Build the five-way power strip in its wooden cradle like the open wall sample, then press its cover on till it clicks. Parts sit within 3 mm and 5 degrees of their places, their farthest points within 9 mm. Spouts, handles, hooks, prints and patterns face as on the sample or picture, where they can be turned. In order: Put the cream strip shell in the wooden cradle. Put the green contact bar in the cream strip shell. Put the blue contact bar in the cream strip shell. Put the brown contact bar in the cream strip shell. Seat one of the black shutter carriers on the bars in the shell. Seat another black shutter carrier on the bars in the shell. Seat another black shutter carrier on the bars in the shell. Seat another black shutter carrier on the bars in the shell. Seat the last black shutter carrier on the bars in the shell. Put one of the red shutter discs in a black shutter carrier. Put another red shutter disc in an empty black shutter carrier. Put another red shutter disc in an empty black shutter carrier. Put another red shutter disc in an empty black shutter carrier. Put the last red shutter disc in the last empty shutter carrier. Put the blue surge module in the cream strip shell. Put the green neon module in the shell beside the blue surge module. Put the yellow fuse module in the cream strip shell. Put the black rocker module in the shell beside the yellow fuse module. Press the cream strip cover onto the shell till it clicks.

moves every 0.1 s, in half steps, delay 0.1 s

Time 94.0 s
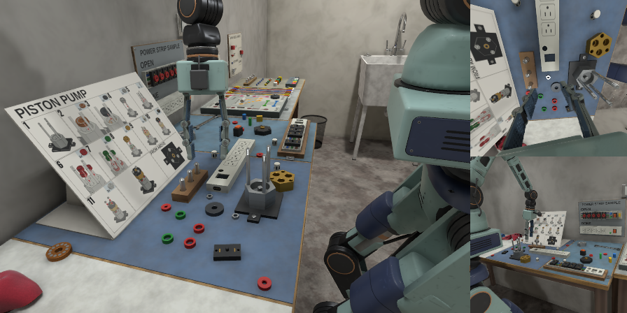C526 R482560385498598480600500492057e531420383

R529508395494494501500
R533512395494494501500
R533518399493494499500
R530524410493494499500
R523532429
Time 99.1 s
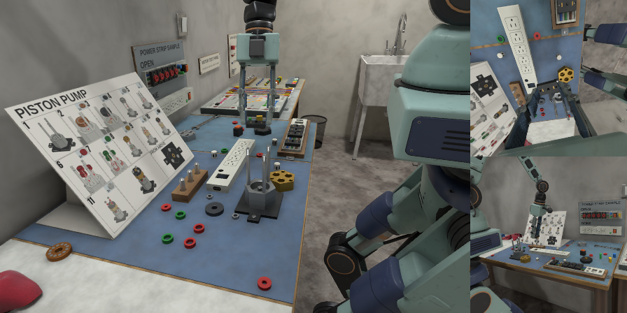C526 R512550414494596472599501483046e550411396

R567528579502508499500
R565528579502508499500
R562528581500506500500
R561528584500506500500
R559530585502506499500
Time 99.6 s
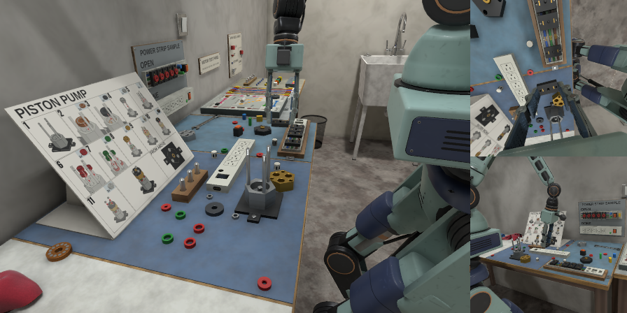C526 R530558436492596472597501477046e552416411

R551536577502506499500
R545544569502506499500
R533550549
R520550528502504499500
R508538512
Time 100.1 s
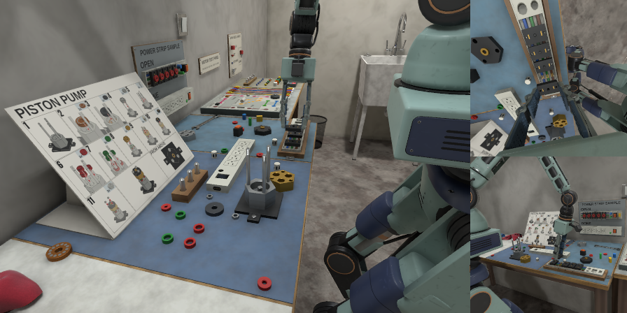C526 R542569454491596473596501472046e554426427

R501522502
R500510500
hold
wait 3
R499502498
R500506500
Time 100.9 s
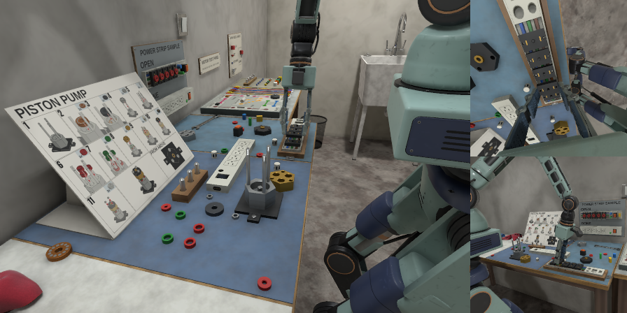C526 R542574455491596474596501471046e553430431

R500510500
R500510500
R500508500
R500508500
R500508500
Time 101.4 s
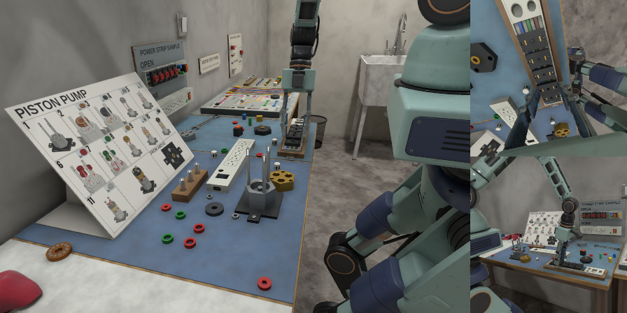C526 R542576455491596474596501471046e553432432

R500506500
R500504500
hold
hold
R500502500500498500510
R500502500500498500505
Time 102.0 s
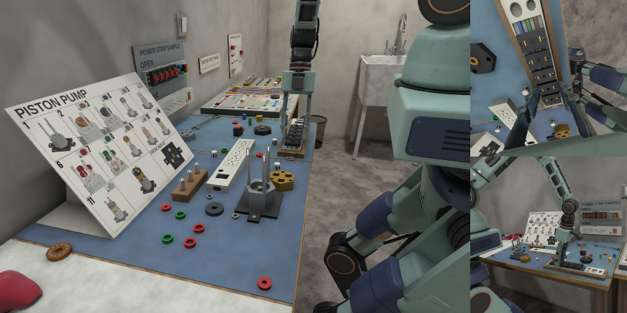C526 R542577455491596474596501471046e552433433

hold
hold
hold
hold
R500488500
R498474501500500500480
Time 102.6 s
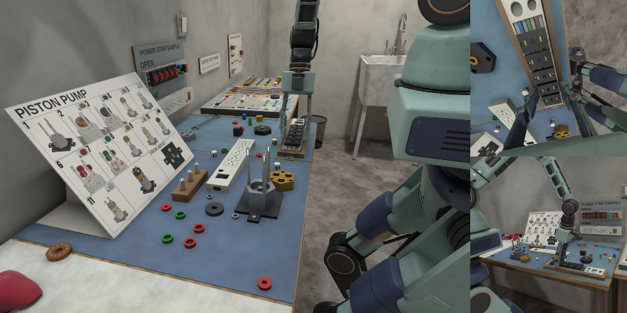C526 R542577455492596474596501472051e552433433

R495452507
R486436518504498498500
R466444541508492498500
R445460565512486497500
R435478581515482495500
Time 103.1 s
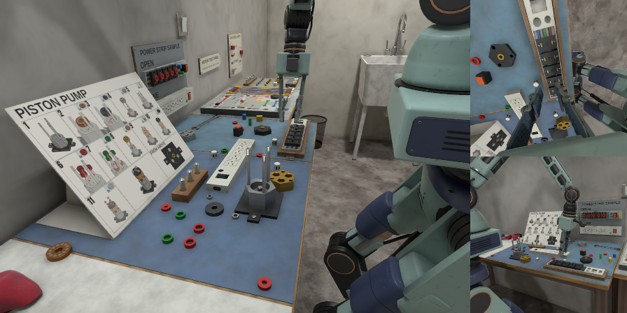C526 R537564461493597478597501476031e552426426

R433488582516482497500
R431492582517484498500
R432496584519484498500
R432500584520482499500
R431502582518482500500
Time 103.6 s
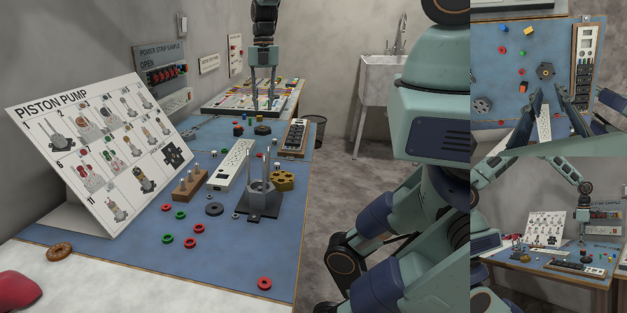C526 R518561484499600492600500492031e542434426

R432504584518484500500
R431508582519484502500
R436514578517484503500
R444522572517486503500
R461536552512490503500
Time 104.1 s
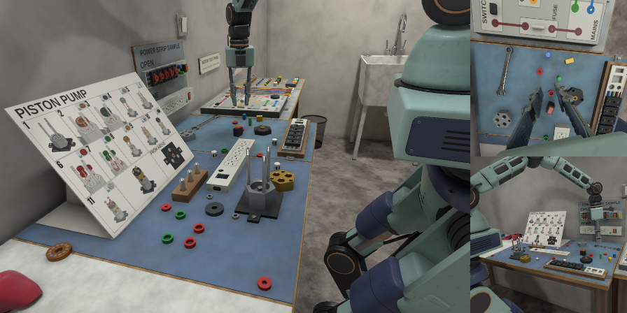C526 R500563506499600507600501508031e534448432

R478544533507494501500
R493538517
R499526507
R501512502
R500504500501500502500
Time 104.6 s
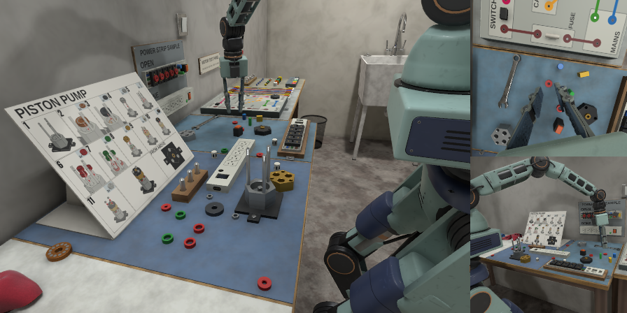C526 R495572512498599511599500512031e531460436

hold
hold
hold
R500508500
R499516503
R500528504
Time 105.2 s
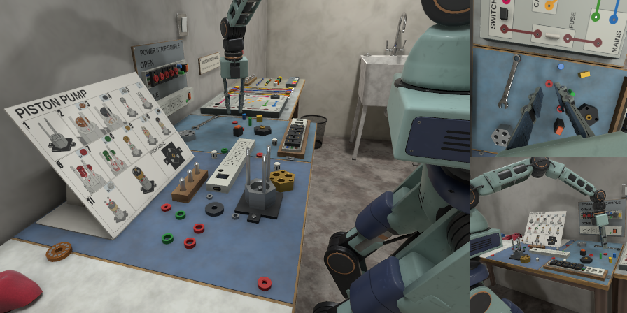C526 R495572512498599512599501512031e532460436

R500534504
R499534503
R497530504
R499524503
R499516503
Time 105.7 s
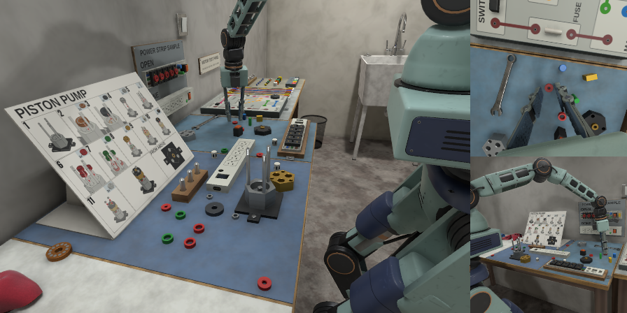C526 R495581513498599511599501512031e531467438

hold
hold
R500500500500500500482
hold
hold
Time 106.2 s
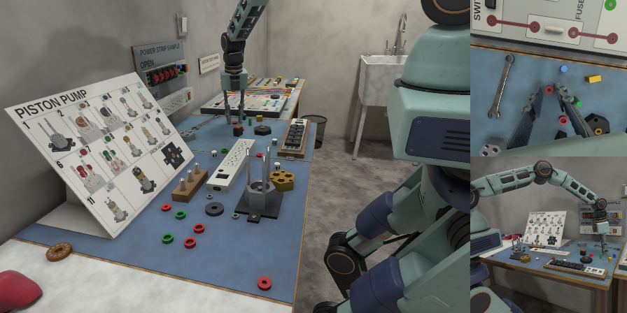C526 R495583513498599511599501512030e531468439

hold
hold
R501498502500500500492
hold
R500500500
hold
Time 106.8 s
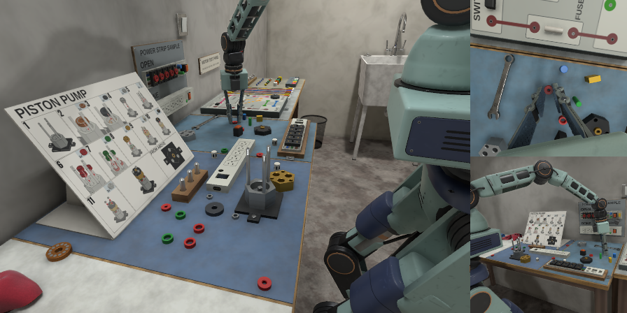C526 R495583514498599511599501512020e531468439

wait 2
R500490500
R501476497
R503454492
R507436488
R521424479500504500500
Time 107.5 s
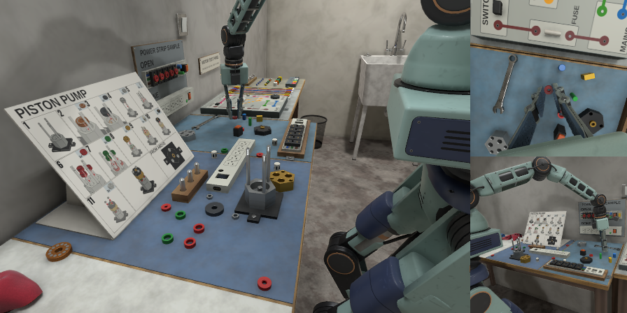C526 R495576512497599512599501512020e531464437

R542426468500510500500
R564448458499514498500
R580474450497518499500
R587490446497520499500
R590494447499520498500
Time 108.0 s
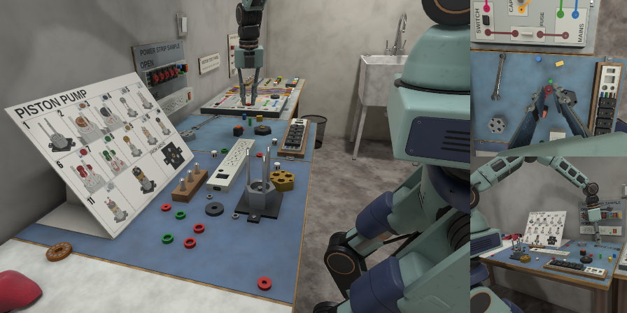C526 R511562502498599512600502500020e536442429

R588498448499518498500
R587500446497518499500
R587504446497520499500
R588508448499520498500
R579514453499518498500
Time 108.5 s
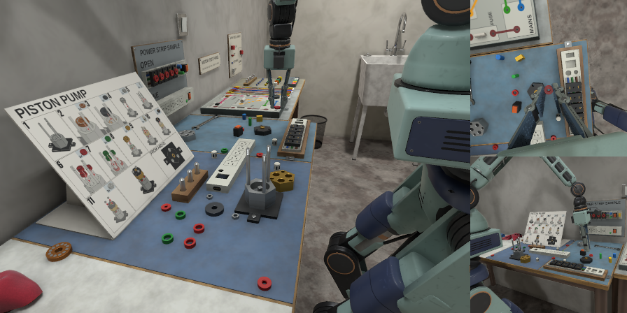C526 R535562488501599512598502481020e545428423

R572522456499516498500
R550534469497512499500
R525540483
R512536492499502498500
R504524498
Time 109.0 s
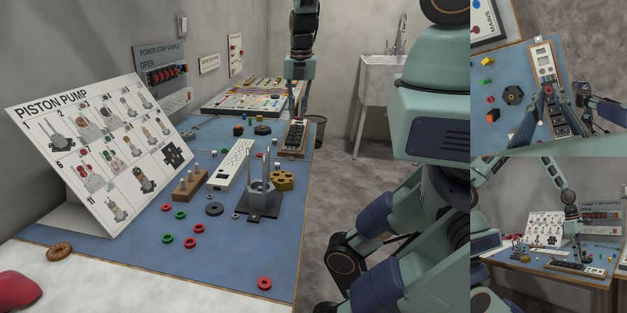C526 R549570479503599511596501471020e550426425

R500510500
hold
R500500500
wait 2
R500502500
R500504500
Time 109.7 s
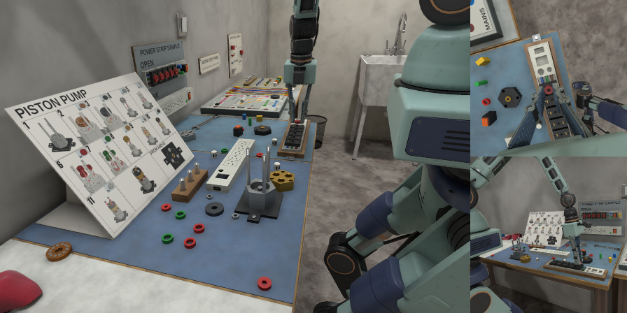C526 R549572479503599511596500471020e550428426

R500508500
R500510500
R500510500
R500508500
R500506500
